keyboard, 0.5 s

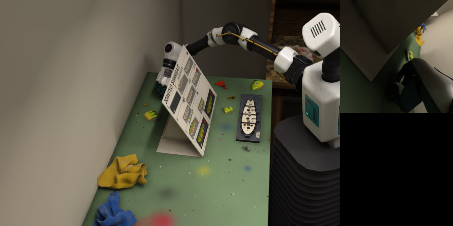R -101 1224 1649, -35 94 -3, -6 -5 -100, 0, tips 17 35 106, 19 54 107, 7 44 71, -10 40 63, -22 39 57. Base. Camera 1226, -3 63 78, 100 5 0

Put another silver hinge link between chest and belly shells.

> r34 thumb 0 1 -1 middle 0 0 -1 ring 0 1 -1 little 1 1 -1
